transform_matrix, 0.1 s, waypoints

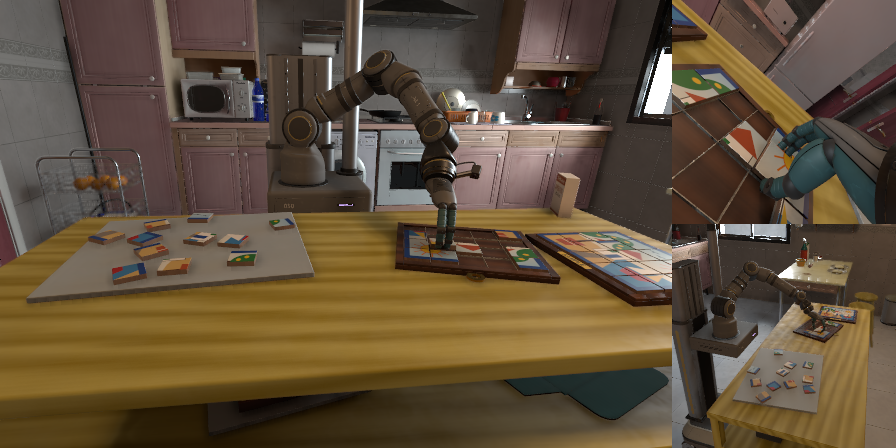R 534 240 848, 14 -3 -99, 94 -31 15, 41, tips 13 11 104, 18 64 105, 3 65 105. Base. Camera 1123 -36 1095, -93 12 -33, 12 99 2
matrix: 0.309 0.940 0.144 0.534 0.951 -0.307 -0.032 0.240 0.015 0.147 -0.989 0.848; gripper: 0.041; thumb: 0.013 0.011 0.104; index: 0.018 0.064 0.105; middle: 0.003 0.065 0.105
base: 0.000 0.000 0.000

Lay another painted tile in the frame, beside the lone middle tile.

matrix: 0.308 0.940 0.145 0.535 0.951 -0.307 -0.032 0.240 0.014 0.147 -0.989 0.847; gripper: 0.026; thumb: 0.014 0.015 0.104; index: 0.018 0.061 0.105; middle: 0.003 0.064 0.105
base: 0.000 0.001 0.000
